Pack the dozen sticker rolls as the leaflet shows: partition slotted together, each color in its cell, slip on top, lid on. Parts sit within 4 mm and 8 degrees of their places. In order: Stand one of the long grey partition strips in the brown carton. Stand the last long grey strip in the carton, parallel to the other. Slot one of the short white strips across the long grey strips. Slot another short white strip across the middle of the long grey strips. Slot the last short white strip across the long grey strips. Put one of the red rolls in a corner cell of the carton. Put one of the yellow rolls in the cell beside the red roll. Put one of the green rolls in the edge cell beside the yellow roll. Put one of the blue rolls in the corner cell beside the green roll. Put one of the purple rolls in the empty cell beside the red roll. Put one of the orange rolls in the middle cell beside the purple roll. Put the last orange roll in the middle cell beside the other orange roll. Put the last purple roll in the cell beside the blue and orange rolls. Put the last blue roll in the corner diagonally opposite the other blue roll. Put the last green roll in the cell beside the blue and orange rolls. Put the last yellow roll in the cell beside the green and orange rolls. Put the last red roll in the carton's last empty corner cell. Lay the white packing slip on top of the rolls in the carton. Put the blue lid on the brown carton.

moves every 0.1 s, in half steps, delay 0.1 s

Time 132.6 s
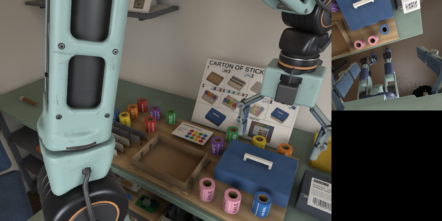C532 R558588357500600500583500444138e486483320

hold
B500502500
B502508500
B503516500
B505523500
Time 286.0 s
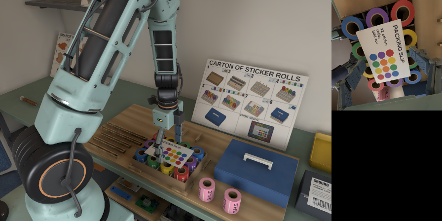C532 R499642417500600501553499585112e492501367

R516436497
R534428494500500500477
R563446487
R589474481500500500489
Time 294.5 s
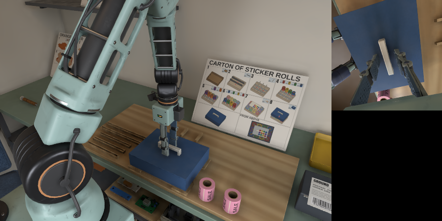C532 R499639417501600500554500584040e491499365

R500496500
R500476500
R500454498
R496436494
R489424487500500500530
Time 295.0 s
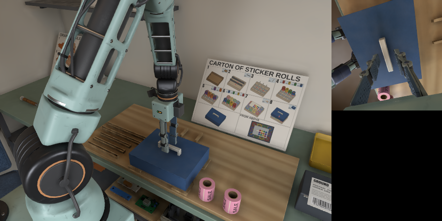C532 R499636417501600500554499584040e489497362

R483416475
R476414465
R478428467
R483448477
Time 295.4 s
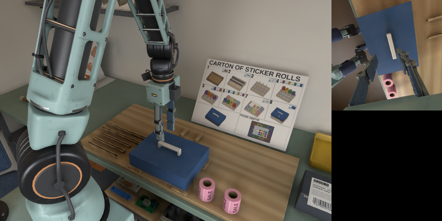C532 R496616412501600501554499584057e477488349

R491474488
hold
hold
hold
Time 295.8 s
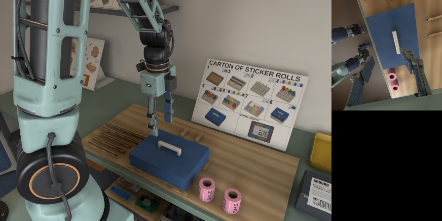C532 R494609409501600501554499584070e470485344

hold
hold
hold
hold
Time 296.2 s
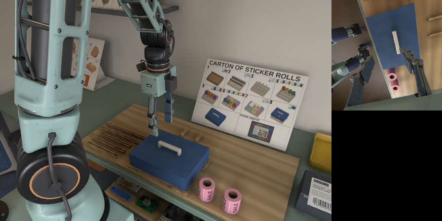C532 R494609409501600500554499584070e470485344

hold
hold
hold
hold
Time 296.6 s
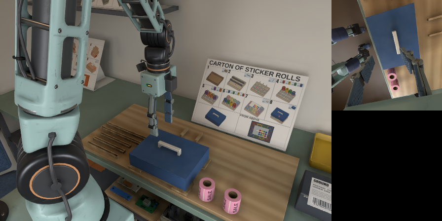C532 R494609409501600500554499584070e470485344

done
